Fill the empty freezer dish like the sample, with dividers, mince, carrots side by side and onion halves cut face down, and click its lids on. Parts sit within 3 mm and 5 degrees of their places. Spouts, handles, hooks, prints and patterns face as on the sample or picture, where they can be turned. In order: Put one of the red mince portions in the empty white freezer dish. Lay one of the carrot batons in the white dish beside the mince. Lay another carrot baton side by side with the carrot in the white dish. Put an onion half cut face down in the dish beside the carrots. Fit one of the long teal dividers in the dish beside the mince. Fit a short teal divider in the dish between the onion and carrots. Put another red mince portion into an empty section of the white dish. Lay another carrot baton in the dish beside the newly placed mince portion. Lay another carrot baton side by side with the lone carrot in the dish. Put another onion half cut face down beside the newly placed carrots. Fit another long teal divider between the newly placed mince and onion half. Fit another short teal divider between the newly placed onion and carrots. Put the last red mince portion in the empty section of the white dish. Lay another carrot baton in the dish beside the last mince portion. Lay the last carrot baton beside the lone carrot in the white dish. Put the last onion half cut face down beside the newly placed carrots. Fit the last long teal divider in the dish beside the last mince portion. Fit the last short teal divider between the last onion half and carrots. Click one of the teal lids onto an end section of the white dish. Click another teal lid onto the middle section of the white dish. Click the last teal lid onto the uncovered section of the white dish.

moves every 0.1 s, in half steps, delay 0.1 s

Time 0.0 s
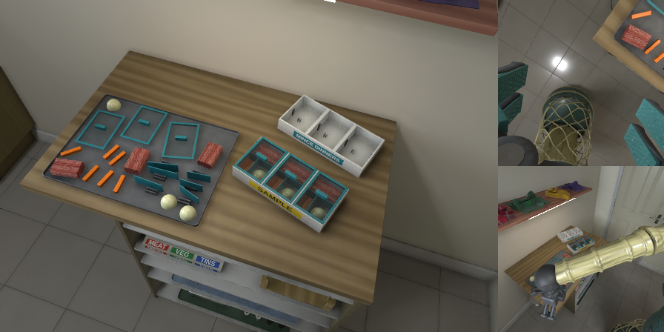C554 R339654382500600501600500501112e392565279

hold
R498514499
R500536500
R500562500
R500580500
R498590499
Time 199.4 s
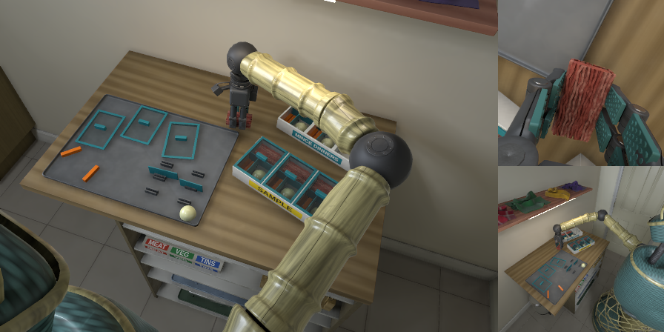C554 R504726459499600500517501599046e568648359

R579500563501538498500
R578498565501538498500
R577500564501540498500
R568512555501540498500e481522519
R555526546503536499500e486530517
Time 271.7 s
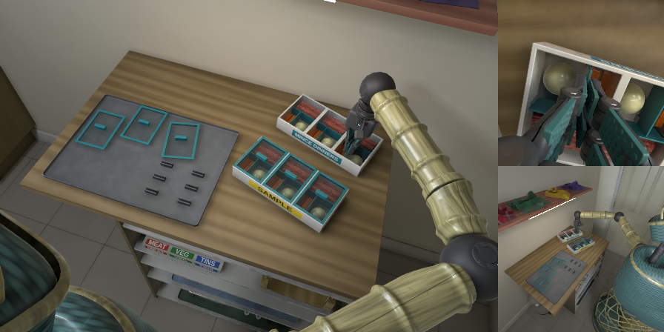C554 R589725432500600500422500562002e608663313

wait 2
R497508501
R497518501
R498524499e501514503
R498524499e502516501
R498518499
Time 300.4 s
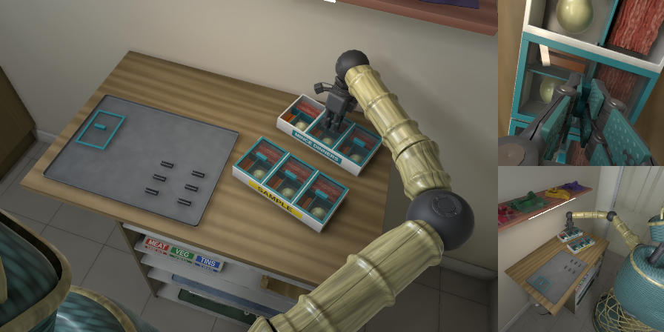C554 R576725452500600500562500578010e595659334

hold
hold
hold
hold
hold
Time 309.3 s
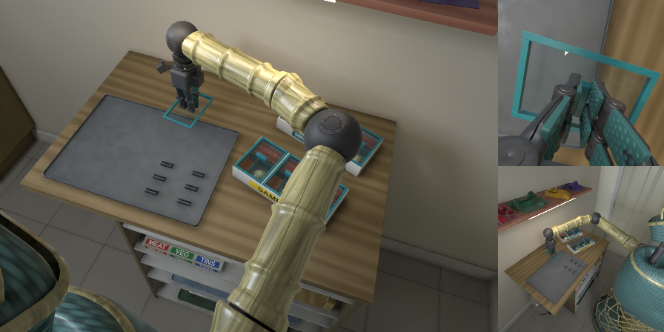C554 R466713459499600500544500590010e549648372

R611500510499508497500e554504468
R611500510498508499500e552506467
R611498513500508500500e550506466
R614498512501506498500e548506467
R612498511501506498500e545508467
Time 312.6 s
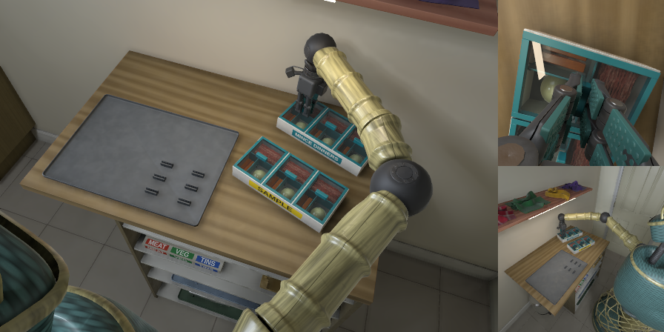C554 R556724468500600500562500579010e581659351

hold
R498510499
R498518499
R498528499
R498536499
R498542499
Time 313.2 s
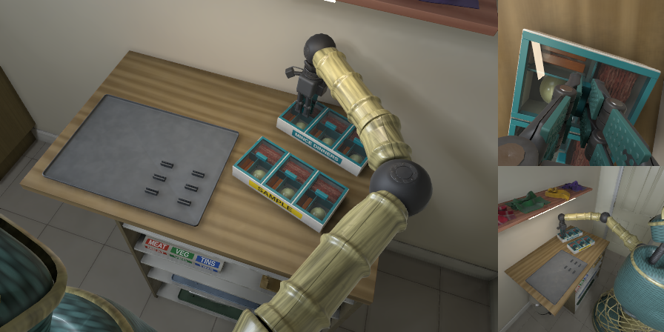C554 R556725468500600501562499579010e581659352

R500546500
R497548501
R497546501
R497536501
R497524501e502516501
R497512501
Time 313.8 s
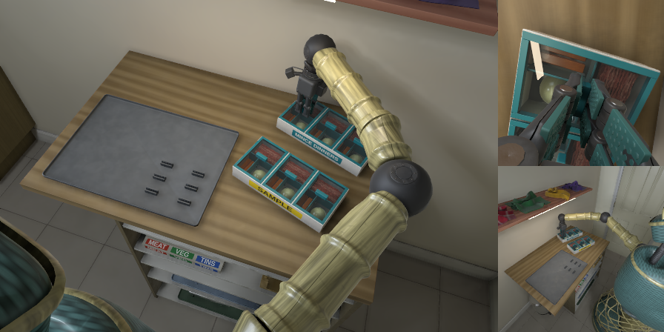C554 R555725468500600501562499579010e580659352

R497502501
R497496501
R497492501
R498492499
hold
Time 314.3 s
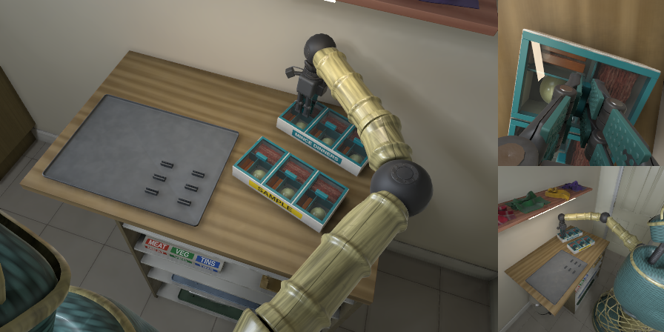C554 R556725468500600500562500579010e581659351

R498492499
hold
hold
R498496499
R498500499500500500514
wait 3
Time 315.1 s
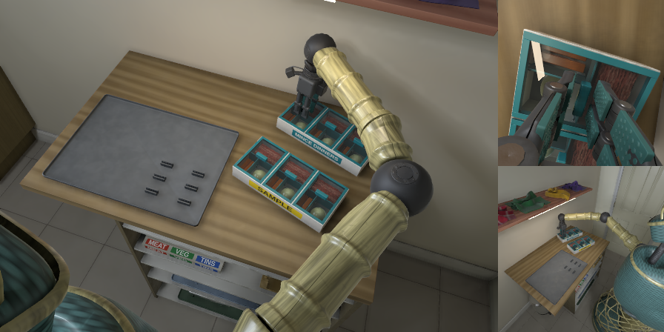C554 R555724468500600501562500578025e581659351

hold
hold
R500482500
R500460500500500500540
R498436499500500500540e496476498
R496422498500500500540e496474500
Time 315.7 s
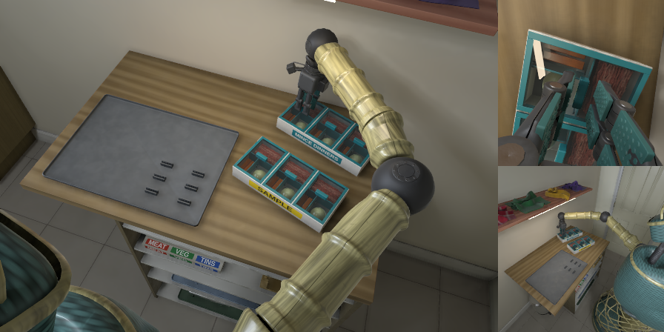C554 R556719468500600500562500578031e581657351

R497410501500500500540e491466500
R500408500500500500536e488458501
R500420500e488464501
R498436499e491476504
R498466499
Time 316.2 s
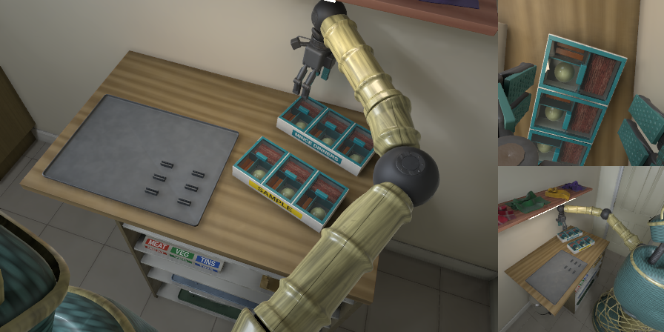C554 R555697468499600501562500578100e578648350

hold
R500500500
hold
hold
hold
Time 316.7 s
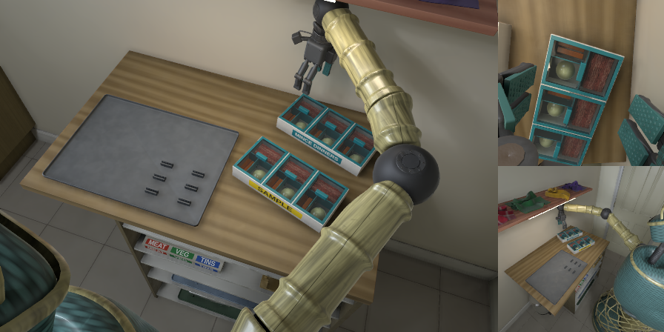C554 R556694468499600500562500578100e578646351

hold
hold
hold
hold
hold
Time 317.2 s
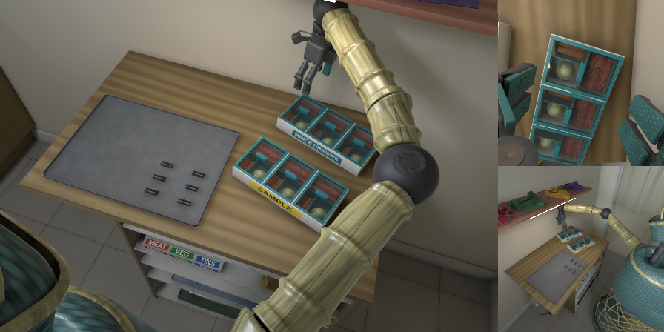C554 R556694468499600500562500578100e578646351

done
